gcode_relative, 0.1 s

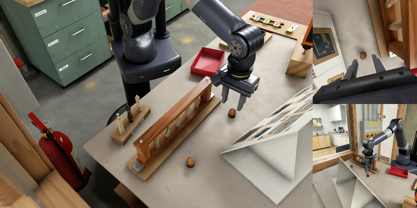R 581 159 971, 0 0 -100, -88 -47 0, 44. Camera 1033 -223 1561, -67 19 -72, 34 94 -7

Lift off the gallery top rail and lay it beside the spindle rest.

G91 G1 X-6.4 Y-5.9 Z21.3 A-0.1 B0.2 C0.3 S44.2
